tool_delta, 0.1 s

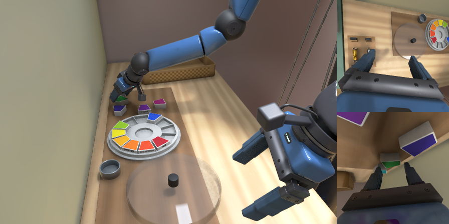R -215 478 926, -51 75 42, -64 0 -77, 62. L 121 315 290, -52 84 17, 6 -16 99, 94. Base. Camera 528, -1 52 85, 100 3 0

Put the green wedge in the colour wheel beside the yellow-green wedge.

R505500506500500500500 L500500500 B500500500
